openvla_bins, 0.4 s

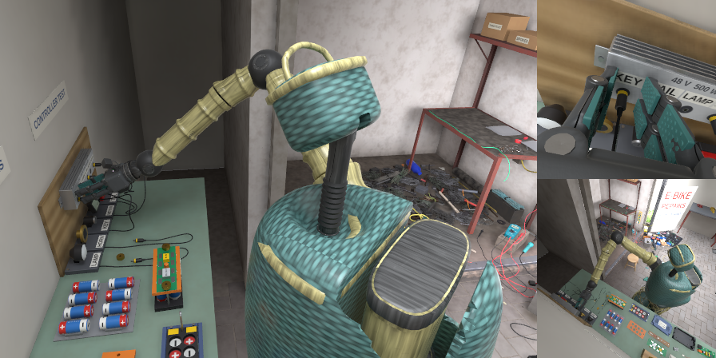R -595 43 1247, -91 40 4, -18 -50 84, 32. Base. Camera 896, 4 -86 -50

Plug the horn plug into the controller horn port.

133 126 127 128 127 128 74 128 128 128
